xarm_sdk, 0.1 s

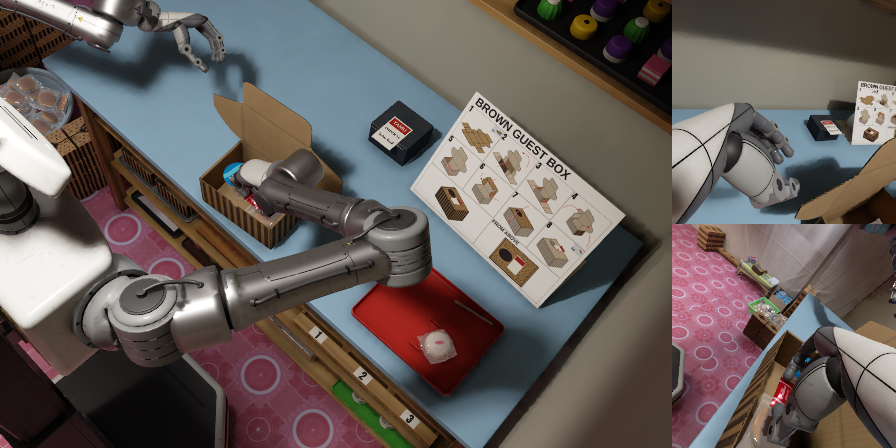R 494 -15 912, 0 2 -100, -8 100 2, 20, tips 15 24 123, 17 73 124, 7 48 70, -11 46 62. L 622 244 1064, 0 -71 -71, -100 0 1, 27, tips 15 -29 134, 25 -72 135, 6 -73 135, -11 -73 131. Base. Camera -54 -621 2213, 42 29 -86, 67 -74 8
right.set_servo_cartesian([493.7, -14.7, 911.9, 178.6, -0.1, -175.7])
right.set_gripper_position(167)
right.move_thumb(15.3, 24.1, 122.5)
right.move_index(17.4, 73.2, 123.7)
right.move_middle(7.2, 48.2, 69.9)
right.move_ring(-10.9, 45.6, 61.7)
left.set_servo_cartesian([621.6, 243.7, 1063.6, 179.5, -45.2, -89.6])
left.set_gripper_position(222)
left.move_thumb(15.1, -29.2, 134.1)
left.move_index(25.3, -72.2, 135.3)
left.move_middle(6.4, -72.7, 135.4)
left.move_ring(-10.8, -73.1, 131.3)
base.move(0.0, 0.0, 0.0)

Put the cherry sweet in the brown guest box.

right.set_servo_cartesian([493.3, -9.7, 867.1, 178.0, -0.3, -174.8])
right.set_gripper_position(41)
right.move_thumb(15.2, 28.3, 121.8)
right.move_index(17.7, 68.2, 122.2)
right.move_middle(7.2, 48.2, 69.8)
right.move_ring(-10.9, 45.6, 61.6)
left.set_servo_cartesian([621.7, 242.7, 1063.3, 179.5, -45.1, -89.6])
left.set_gripper_position(224)
left.move_thumb(14.8, -29.0, 134.1)
left.move_index(24.9, -72.8, 135.2)
left.move_middle(6.4, -72.1, 135.4)
base.move(-0.1, 0.0, 0.0)
